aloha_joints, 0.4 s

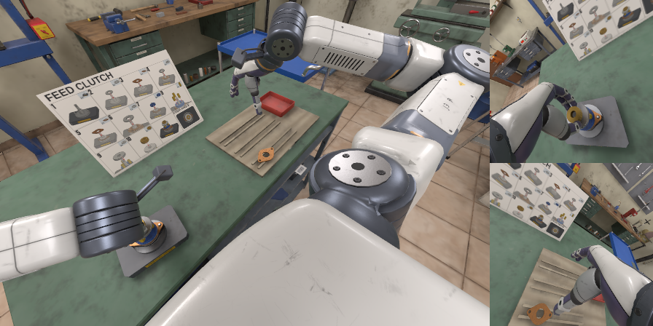R joints 70 101 -56 129 78 -71 43, 417 -428 232, 0 0 -100, 98 -19 0, 96, tips 15 -12 123, 23 106 124, 6 106 125, -10 40 66, -21 39 60. L joints 95 13 -101 128 58 -101 125, 400 -7 114, 0 -1 -100, -98 -19 0, 28, tips 15 -24 124, 24 -68 125, 6 -68 125, -10 -43 55, -22 -42 50. Torso joints 705. Base. Camera 99 -57 550, 41 -47 -78, -75 -66 0
[1.657, 0.233, -1.765, 2.229, 1.004, -1.755, 2.187, 0.30, 0.015, -0.024, 0.124, 0.024, -0.068, 0.125, 0.006, -0.068, 0.125, -0.010, -0.043, 0.055, -0.022, -0.042, 0.050, 1.228, 1.761, -0.976, 2.246, 1.353, -1.244, 0.750, 1.00, 0.015, -0.012, 0.123, 0.023, 0.106, 0.124, 0.006, 0.106, 0.125, -0.010, 0.040, 0.066, -0.021, 0.039, 0.060, 0.705, 0.000, 0.000, 0.000]

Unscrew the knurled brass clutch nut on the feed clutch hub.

[1.833, -0.003, -1.888, 1.940, 1.541, -1.811, 2.874, 0.14, 0.016, -0.039, 0.120, 0.023, -0.059, 0.123, 0.005, -0.058, 0.121, -0.010, -0.043, 0.055, -0.022, -0.042, 0.050, 1.229, 1.758, -0.973, 2.246, 1.355, -1.248, 0.750, 1.00, 0.015, -0.012, 0.123, 0.023, 0.106, 0.124, 0.005, 0.106, 0.125, -0.010, 0.040, 0.066, -0.021, 0.039, 0.060, 0.704, 0.000, 0.000, 0.000]
